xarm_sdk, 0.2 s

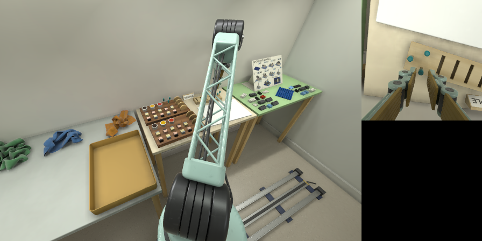R 206 -1029 116, 3 2 -100, 63 77 3, 26. Base. Camera 14 134 738, 31 -68 -67, -91 -41 0
arm.set_servo_cartesian([205.7, -1029.1, 116.0, 178.1, 0.4, 140.8])
arm.set_gripper_position(124)
base.move(0.0, 0.0, 0.0)

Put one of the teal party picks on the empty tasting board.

arm.set_servo_cartesian([206.1, -1030.0, 101.0, 178.2, 0.4, 140.8])
base.move(-0.1, 0.0, 0.0)
